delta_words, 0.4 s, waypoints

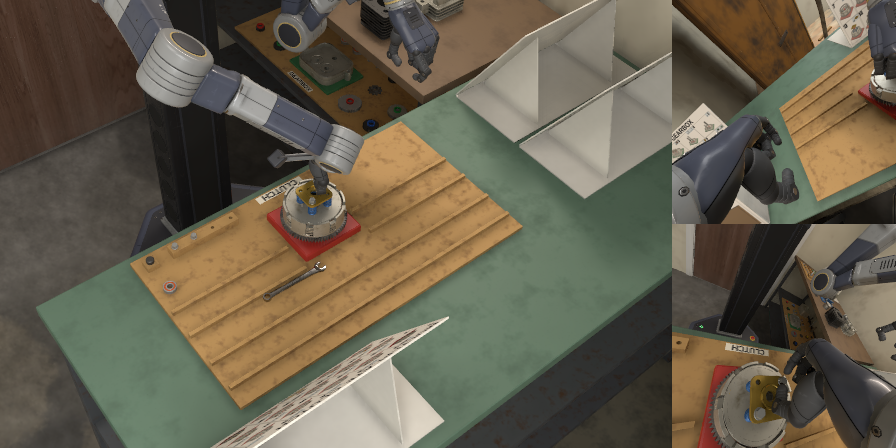R 5 1196 1119, 0 100 4, -17 -4 99, 8, tips 17 31 106, 18 64 108, 7 44 74, -10 40 66, -21 39 60. L 180 1102 1333, 0 100 0, -62 0 79, 24, tips 16 -20 106, 16 -74 108, 6 -44 74, -10 -40 66, -22 -39 59. Base. Camera 1303, 3 76 65, 100 -3 0

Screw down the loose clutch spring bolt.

R right 0 tipaway 0 close 7t500505500i501495500m500500500r500500500l500500500 L near 1 tipaway 0 open 1t500500500i500500500m500500500r500500500l500500500 B500500500
